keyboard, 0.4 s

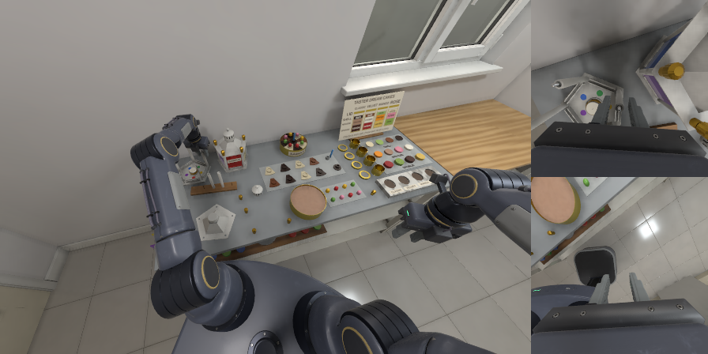R 379 473 170, 0 100 0, 97 0 -24, 35. L -335 672 682, 2 99 17, 99 0 -11, 32. Base. Head 14 52. Camera 787, 0 79 62, 100 0 0

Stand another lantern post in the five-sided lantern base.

L> d1 r42
